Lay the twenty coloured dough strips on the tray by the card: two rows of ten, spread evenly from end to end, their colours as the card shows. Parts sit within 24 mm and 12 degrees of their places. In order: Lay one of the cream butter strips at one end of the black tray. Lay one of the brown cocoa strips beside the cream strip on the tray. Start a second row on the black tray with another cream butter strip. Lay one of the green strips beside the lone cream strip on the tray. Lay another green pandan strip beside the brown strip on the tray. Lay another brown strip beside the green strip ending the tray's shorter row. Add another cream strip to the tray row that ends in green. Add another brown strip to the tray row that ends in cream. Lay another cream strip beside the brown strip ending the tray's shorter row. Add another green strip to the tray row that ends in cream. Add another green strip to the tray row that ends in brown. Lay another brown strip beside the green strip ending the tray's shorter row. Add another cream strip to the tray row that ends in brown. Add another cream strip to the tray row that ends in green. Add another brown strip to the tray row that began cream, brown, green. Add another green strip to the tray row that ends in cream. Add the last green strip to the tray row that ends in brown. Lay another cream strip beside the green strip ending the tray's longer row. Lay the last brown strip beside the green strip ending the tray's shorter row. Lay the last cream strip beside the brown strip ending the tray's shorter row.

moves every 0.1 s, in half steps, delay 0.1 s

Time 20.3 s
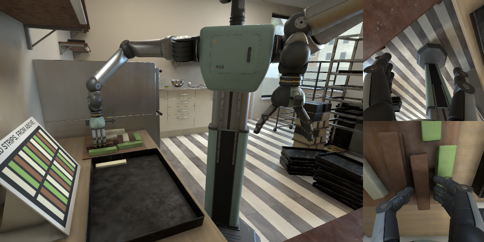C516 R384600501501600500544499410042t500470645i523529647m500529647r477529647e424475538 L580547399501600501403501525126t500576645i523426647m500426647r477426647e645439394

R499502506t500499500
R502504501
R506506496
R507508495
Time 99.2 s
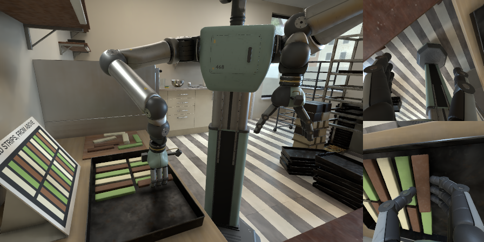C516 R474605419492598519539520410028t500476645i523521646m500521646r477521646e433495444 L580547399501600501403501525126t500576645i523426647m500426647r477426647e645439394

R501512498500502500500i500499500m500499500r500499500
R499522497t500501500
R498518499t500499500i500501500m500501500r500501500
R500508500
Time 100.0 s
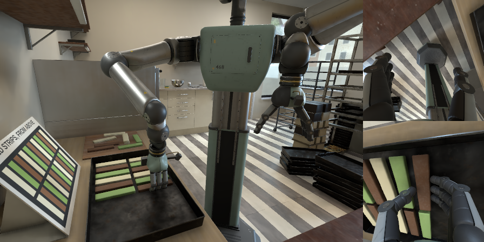C516 R474607418491598519538521410032t500474645i523524646m500524647r477523646e433497444 L580547399501600501403500525126t500576645i523426647m500426647r477426647e645439394

R482458536497518501500i500507500r500507500e467470535
R467454566497528501500
R457464586496534503500r500503500
R452480595496536503500
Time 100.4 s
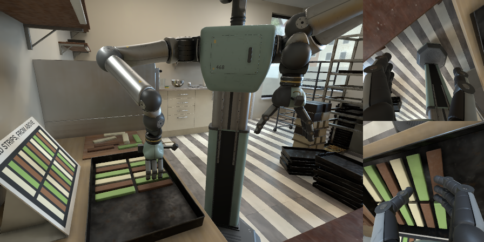C516 R469599427493598518523519404044t500468645i523530646m500530647r477530646e427492452 L580547399501600501403500525126t500576645i523426647m500426647r477426647e645439394

R450490598495536502500
R452496595495534502500
R451498596497536501500
R452498595497536501500
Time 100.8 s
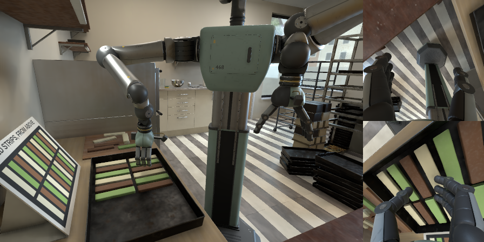C516 R458598448497599515496515401045t500468645i523531646m500531647r477530646e416489477 L580547399501600501403500525126t500576645i523426647m500426647r477426647e645439394

R451498596496534503500
R451498596496534503500
R452498595495536502500
R452498595495536502500
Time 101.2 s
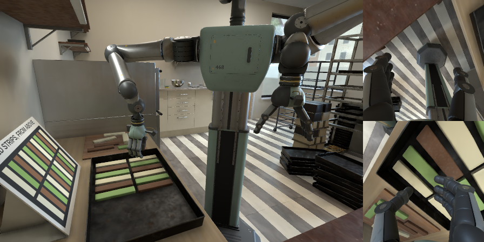C516 R445598472500599513466512407045t500468645i523531646m500531647r477531646e415483515 L580547399501600501403500525126t500576645i523426647m500426647r477426647e645439394

R452498595496534503500
R451498596496536503500e549468621
R452498595494536504500e555472613
R453498593494534504500e559472597
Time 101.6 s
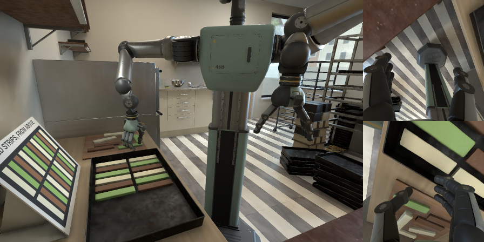C516 R435597490501600510445508417045t500468645i523531646m500531647r477531646e422477535 L580547399501600501403501525126t500576645i523426647m500426647r477426647e645439394

R451498596496534503500e558472581
R452498595496534503500e557476569
R452498595495534502500e558478563
R450500594495536502500e551482550
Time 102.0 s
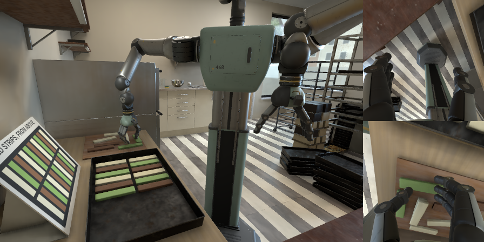C516 R424598511501600506425505434045t500468645i523531646m500531647r477531646e435471554 L580547399501600501403501525126t500576645i523426647m500426647r477426647e645439394

R450500594496536504500e544486540
R452502595496534503500e539494533
R458504582496530503500e533502528
R467508569496526503500e520506517
